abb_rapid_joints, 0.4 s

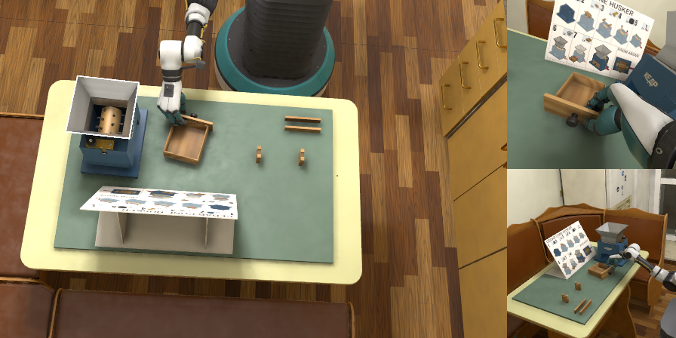R joints 40 25 90 29 -69 21, 660 -356 50, 24 29 -93, 95 -26 17, 8, tips 15 35 125, 24 58 125, 7 57 126, -10 40 62, -21 39 57. Torso joints 200. Base. Camera 1472 -229 1817, -35 6 -94, -4 100 8
MoveAbsJ [39.6,25.1,90.2,29.5,-69.3,20.9], vmax, fine, tool0;
g_MoveTo 7.9;
Set_thumb [14.9,34.5,124.6];
Set_index [23.9,57.6,125.2];
Set_middle [7.0,57.4,125.7];
Set_ring [-9.8,40.4,61.6];
Set_little [-20.6,38.8,56.6];
Set_torso [199.8];
Set_base [0.0,0.0,0.0];

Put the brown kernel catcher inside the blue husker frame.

MoveAbsJ [40.8,25.9,91.9,30.1,-71.5,22.0], vmax, fine, tool0;
g_MoveTo 0.0;
Set_thumb [17.0,49.6,120.6];
Set_index [22.0,51.7,123.2];
Set_middle [6.0,49.4,122.8];
Set_ring [-9.7,41.5,57.7];
Set_little [-20.6,39.6,52.8];
